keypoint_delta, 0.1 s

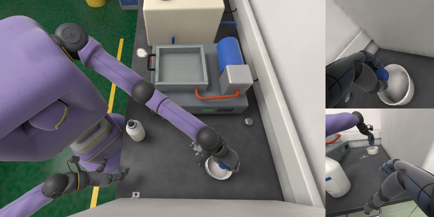R -215 668 59, 32 73 60, 88 0 -47, 83, tips 17 -11 104, 26 92 107, 7 92 107. L 222 665 63, 7 100 -5, -91 8 41, 29, tips 16 -19 105, 26 -63 106, 7 -63 106. Camera 754, -3 90 43, 100 3 0

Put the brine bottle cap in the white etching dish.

R500500500504500498496500502t500500501i500500500m500500500 L499511500514498494486501506t503473491i500519493m500510497
